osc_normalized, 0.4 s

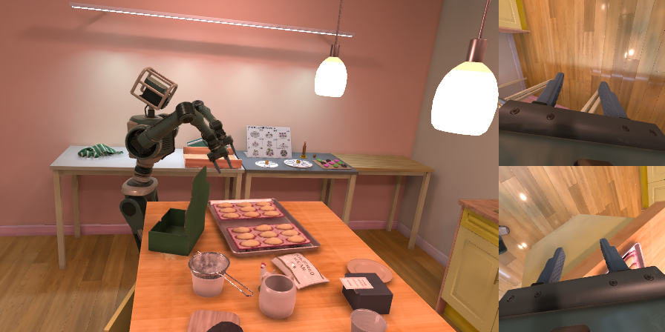R 468 -71 123, 47 -1 -88, 88 -2 47, 60. L 473 220 127, 47 0 -88, -88 1 -47, 60. Base. Camera 612 -2078 730, 0 96 -28, 100 3 8

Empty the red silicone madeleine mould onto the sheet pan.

[0.000, 0.000, 0.000, 0.000, 0.000, 0.000, -0.09, 0.000, 0.000, 0.000, 0.000, 0.000, 0.000, -0.08, 0.651, 0.304, -0.400]
